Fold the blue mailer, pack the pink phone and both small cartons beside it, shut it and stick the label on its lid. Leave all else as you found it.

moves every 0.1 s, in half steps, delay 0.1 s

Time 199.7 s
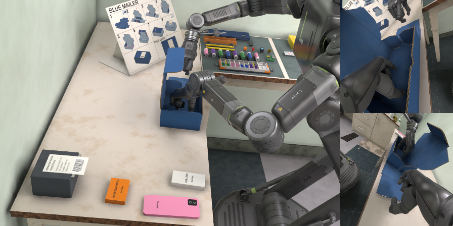C533 R542705653499600492476492403025t516519607i516575607m506543574r490540566l479539560e614640706 L534710583500600500551500414044t514492625i515411626m506456573r490460565l479460558e584664494

R498518500t500499500i500499500m500501500r500501500l500501500
R498516500t501505499i501494499m500500498r500500498l500500499
R496516502t500498501i499502502m500500501r500500501l500500501
R496514502
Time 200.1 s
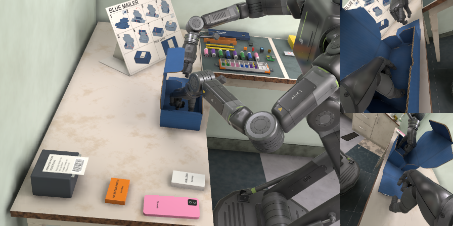C533 R541708653499600492476492403020t516522606i517570607m506544574r490541565l478539559e614642705 L534710583500600500551500414044t514492625i515411626m506456573r490460565l479460558e584664494

R498514500i499504501
R498512500
R496514498l501500500
R496518498
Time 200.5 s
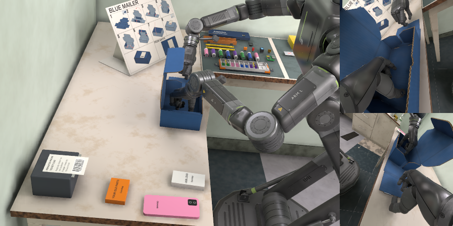C533 R541711653499600492476492403022t516521606i516573608m506543574r490540566l478539560e613643705 L534710583500600500551500414044t514492625i515411626m506456573r490460565l479460558e584664494

R498522496
R498524496
R499520492
R497510488
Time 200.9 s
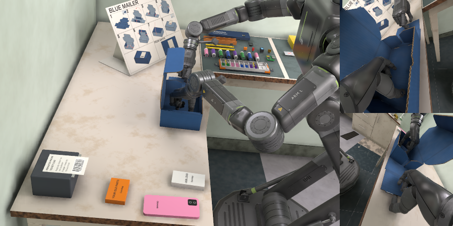C533 R541715653499600492476492403022t516521606i516573608m506544574r490540566l479539559e613645704 L534710583500600500551500414044t514492625i515411626m506456573r490460565l479460558e585664494

R498510482
R498510480500500498500
R498506482
R500500484
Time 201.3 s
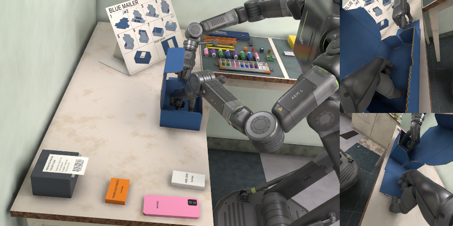C533 R541715651499600492475492403022t515520606i517572607m506544574r490540566l479539559e612645703 L534710583500600500551500414044t514492625i515411626m506456573r490460565l479460558e584664494

R499494486t502502500
R499488486
R499488488t503504498
hold
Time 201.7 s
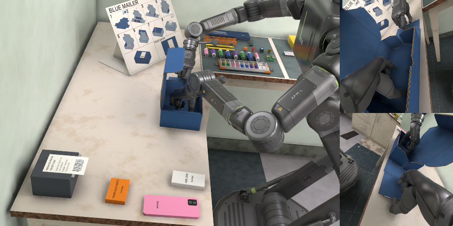C533 R541713650499600493476493403025t515518608i517573608m506544574r490540566l479539559e612645703 L534710583500600500551500414044t514493625i515412626m506456573r490460565l479460558e585664494

Rt504505497
Rt504506497
hold
R499494486t504507497
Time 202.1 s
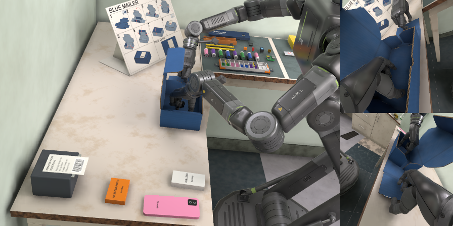C533 R540712650499600493476493403025t515518607i517573608m506544574r490540566l479539559e612644703 L534710583500600500551500414044t514493625i515412626m506456573r490460565l479460558e585664494

R500484482496500500500
R500474476492500501500e501488506
R499470472490500501500t503507497
R497470470488502503500t502507497
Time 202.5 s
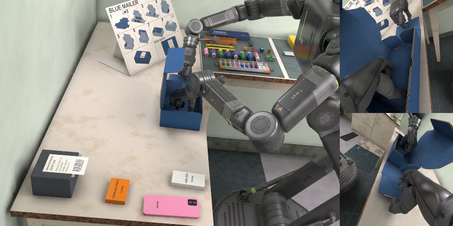C533 R541709649499599490476490403024t518519607i517573608m506544574r490540566l479539559e612643704 L534710583500600500551501414048t514496625i514411626m506456573r490460565l479460558e585664494

R495470465486500503500
R496476455484500502500t500507498
R495486445481500504500t500506499
R494500439480500504500t499505500
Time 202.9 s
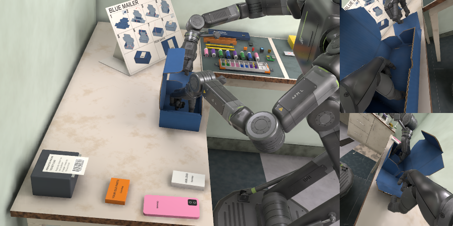C533 R540701644496598481476481405021t519522604i517573608m506544574r490540566l479539559e613642705 L534710583499600500551501414051t514498624i514409626m506456573r490460565l479460558e585664494

R494512441480500504500t499503501
R497522474482500502500t498499503
R500524524482500502500t497495504
R501504568481500504500t497496502
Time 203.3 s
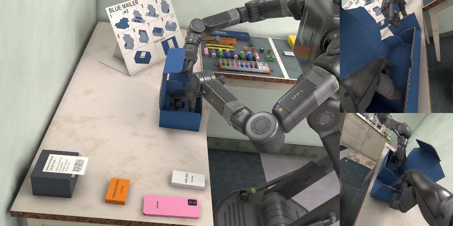C533 R539701634493595468476468408016t518527604i516573608m506544574r490540566l479539559e613647703 L534710582500600500551500414051t514498624i514408626m506456573r490460565l479460558e585664494

R507492593481500504500t498496502e532494517
R505482595483500504500t499497501e526488517
R504478581485500505500t500498500e517492512
R501484552490500503500e509494507
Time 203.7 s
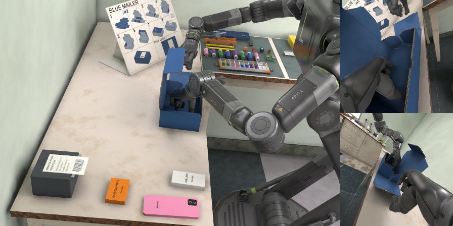C533 R540699651490589456477455414021t516522607i516573608m506544574r490540566l479539559e619647706 L534710582500600500551500414051t514498624i514408626m506456573r490460565l479460558e585664494

R500496522t501499499
hold
R498504498
hold
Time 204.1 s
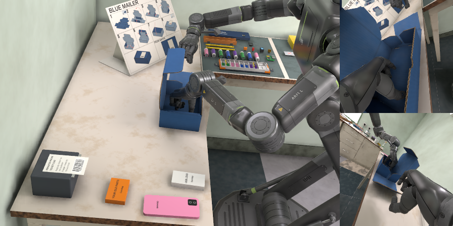C533 R541696658488587452478451416022t517521606i516573608m506544574r490540566l479539559e621646707 L534710582500600500551500414051t514498624i514409626m506456573r490460565l479460558e585664494

Rt500500501i500501502
Rt501495509i499507510
Rt503484516i498520516
Rt501474516i499526514
Rt497473508i500520506
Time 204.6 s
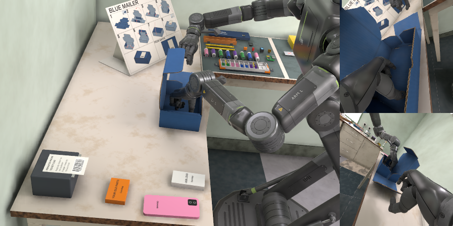C533 R541696658489587452478451416033t518515615i515582619m506544574r490540566l479539559e621646707 L534710582500600500551500414051t514498624i514409626m506456573r490460565l479460558e585664494

Rt497482501
Rt497492499i500505499
hold
Ri500504499
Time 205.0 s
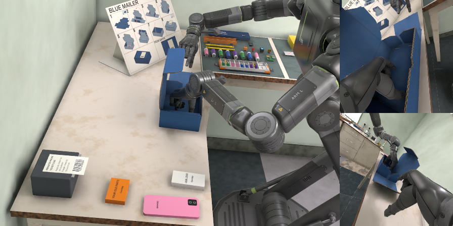C533 R541696658489587452478451416069t516489623i515602625m506544574r490540566l479539559e621646707 L534710582500600500551500414051t514498624i514409626m506456573r490460565l479460558e585664494

hold
Rt500509502i500490502
R498502498500498500500t500510502
R498502498498498500500t500509501i500491501
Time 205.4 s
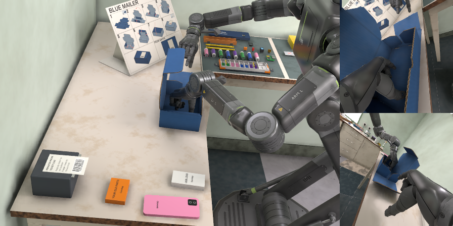C533 R541696658489587452478451416064t515492624i515600625m506544574r490540566l479539559e621646707 L534710582500600500551500414051t514498624i514409626m506456573r490460565l479460558e585664494

R500502498498498500500t500505500i500495500
R500502498498498500500t500503500i500496500
R500502498498498500500t500504500i500495500
R500502498498498502500t500504500i500495500
